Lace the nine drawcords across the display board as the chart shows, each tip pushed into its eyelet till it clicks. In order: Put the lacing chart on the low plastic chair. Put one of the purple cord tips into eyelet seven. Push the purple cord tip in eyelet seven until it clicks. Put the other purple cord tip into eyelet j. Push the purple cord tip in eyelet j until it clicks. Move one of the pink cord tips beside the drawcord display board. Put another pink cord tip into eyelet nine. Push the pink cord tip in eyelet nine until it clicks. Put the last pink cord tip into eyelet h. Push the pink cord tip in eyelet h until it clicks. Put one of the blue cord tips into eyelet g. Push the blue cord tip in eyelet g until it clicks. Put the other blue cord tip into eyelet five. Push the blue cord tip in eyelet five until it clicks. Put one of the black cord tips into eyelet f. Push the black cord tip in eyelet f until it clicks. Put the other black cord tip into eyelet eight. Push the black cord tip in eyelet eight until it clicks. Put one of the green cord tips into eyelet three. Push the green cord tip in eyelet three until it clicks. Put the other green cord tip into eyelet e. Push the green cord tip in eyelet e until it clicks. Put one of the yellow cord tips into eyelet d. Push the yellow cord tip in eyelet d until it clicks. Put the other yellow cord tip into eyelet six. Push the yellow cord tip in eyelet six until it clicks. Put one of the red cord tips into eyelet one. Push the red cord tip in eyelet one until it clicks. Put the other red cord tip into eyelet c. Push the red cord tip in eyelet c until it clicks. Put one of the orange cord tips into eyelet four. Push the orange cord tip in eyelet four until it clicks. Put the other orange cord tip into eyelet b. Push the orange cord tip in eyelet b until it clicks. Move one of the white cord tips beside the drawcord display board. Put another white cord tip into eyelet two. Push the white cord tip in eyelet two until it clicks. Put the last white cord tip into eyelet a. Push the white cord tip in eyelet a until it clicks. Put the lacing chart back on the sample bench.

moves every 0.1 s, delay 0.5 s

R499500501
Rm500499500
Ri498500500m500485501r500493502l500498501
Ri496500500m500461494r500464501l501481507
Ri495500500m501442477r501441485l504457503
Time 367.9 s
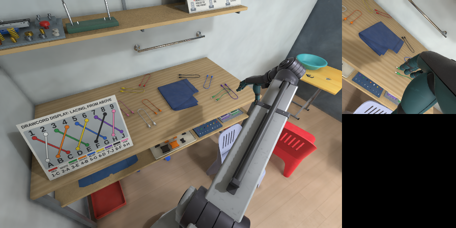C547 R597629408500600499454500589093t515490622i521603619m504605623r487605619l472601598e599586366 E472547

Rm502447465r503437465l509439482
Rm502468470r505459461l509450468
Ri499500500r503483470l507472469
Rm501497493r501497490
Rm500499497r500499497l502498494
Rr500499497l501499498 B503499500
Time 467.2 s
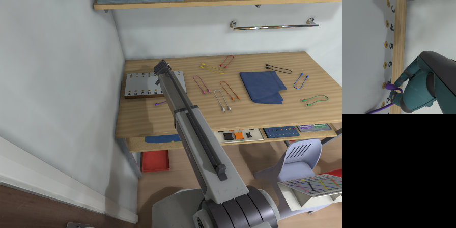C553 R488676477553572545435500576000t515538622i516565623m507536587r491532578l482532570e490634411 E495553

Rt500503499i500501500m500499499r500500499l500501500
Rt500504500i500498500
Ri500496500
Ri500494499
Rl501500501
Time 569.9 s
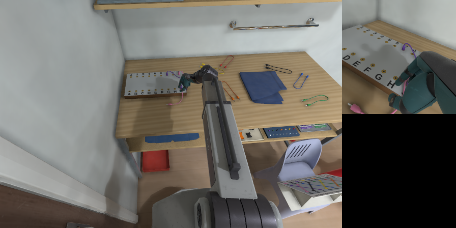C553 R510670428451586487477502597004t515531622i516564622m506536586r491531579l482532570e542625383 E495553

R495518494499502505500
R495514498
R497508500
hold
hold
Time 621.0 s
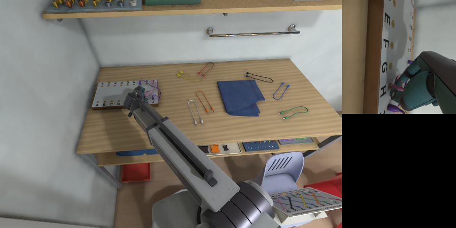C553 R461681417554572543436501577000t517540622i516561622m507532570r492529564l482531557e469637356 E495553

Rt501507498i501493499
Rt499499500i498500500r500500501l500500501
Rt500499500i499500500r500500501l500500501
Rt500499500i500501500r500500499l501500500
Rt500499500r500500499l500500499
Rt500497499i499503500
Rt500496499i499504500
hold
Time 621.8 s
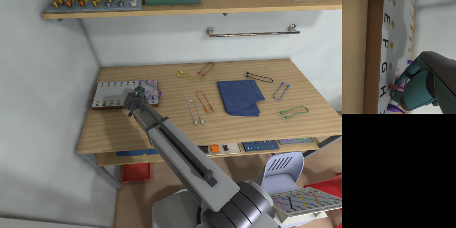C553 R461681417554572543436502577000t516538622i516563622m507532570r492529565l482531557e469637356 E495553

Rt500495500i500501500m500501506r500500504l500501504
Rt499496501i500499500r499500507l501500508
R501497501501500500500i500498500m499502512r499500506l501501510
R501495501t499499500i500498500r500499506l500500506
R500494502501500501500m500502506r500500505
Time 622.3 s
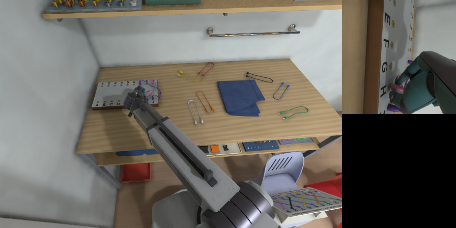C553 R461681417554572543437502577000t516535621i515567623m507532570r492529564l482531557e469637356 E495553

R500495502m500501503r500501503l500501502
R501497501m500502504r499502505l500501505
R501499501
Rt500501500i500498500
Rt500504500i501495499
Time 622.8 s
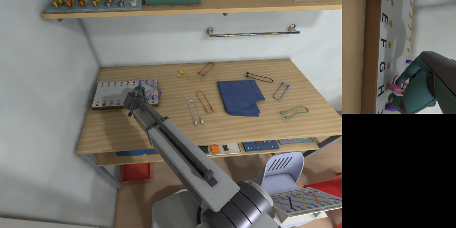C553 R461679417554572544437500577003t515531622i515565623m506534583r492529573l482531565e469636356 E495553

hold
Rt500504500
Rt500504500i500503500
Ri499504501
Rt500504500i499504501
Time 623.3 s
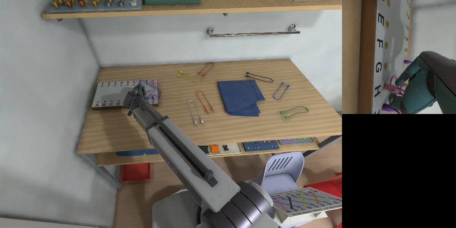C553 R461678417553572544437500577002t515532622i516563622m506536586r491531578l481532570e469635356 E495553

Rt499504500i499503501
Rt500504500i500499500
Rt500504500i501496499
Rt500499500
Ri500497500
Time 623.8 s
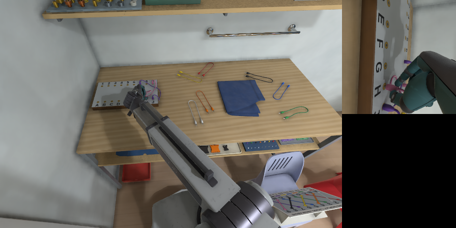C553 R461678417553572544437500577000t515538622i516564622m506536586r491531578l481532570e469635356 E495553

Rt500505498i499503500
Rt501512495i500496499m500498497r500499497l501500498
Rt501514495i501493499m500498496r501499496l502499496
R501500500t501513495i501491498m500498496
R502500500m500498496r500499496l502500496
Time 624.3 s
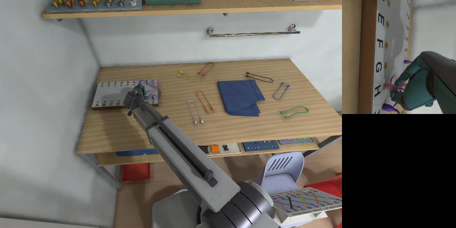C553 R461678417553572544437500577000t515538622i516561622m506537587r491531578l481532570e469635356 E495553

Rt501514495i501490497m501498496r500499496l502500496
R501501501r500499496
Rt501515495i502489497m500498496r500499496l501499496
R501502500t502516494i502487497m500498496r500499496l500499496
R501503500t502519492i502484496r500499496
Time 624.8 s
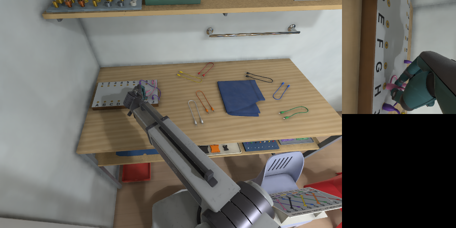C553 R461678417553572544437500577000t515542621i516561622m506536584r492530574l483531565e469635356 E495553

R501504501t503521490i503481494m500498496r500499496l500500498
Rt503523488i503479493r500500496l500501498
R502505501t504526486i504477492m501498496
Ri504476491r500500497
R502505501m501499496r500500497
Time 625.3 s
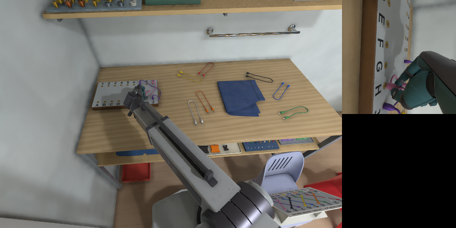C553 R461678417553572544437500577000t515542622i516561622m506536583r492528569l484530560e469635356 E495553

R502506501t504527486i503475490
R502507500
R502508500
R502509500m500499496r500501498
hold
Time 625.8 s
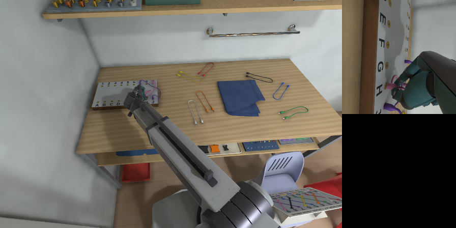C553 R461679417553572545436499577000t515543621i519562622m507537582r492528565l483531557e469636356 E495553

hold
hold
Ri500474490m500499496
R502505501
R502504501t505524487i500475491m500499497
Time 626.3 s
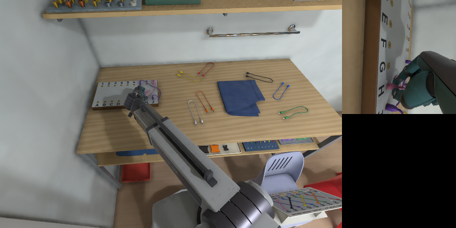C553 R461680417553572545436499577000t514544621i520562622m506537580r492529565l483531557e469637356 E495553

R503501501t504513493i501484495m500499501r499500503l501499504
R503500501t503496499i499496499m500499506r499501509l500501510
Rt501487501i496502500m500500505l499500509
R501499500t501487500i498503500m500500504
R499494499t501489501i498503500m500500505r500501503
R498487498500501500500t500496500r500501503l500501502
R500480498499504501500i499500500r500501503l500501502
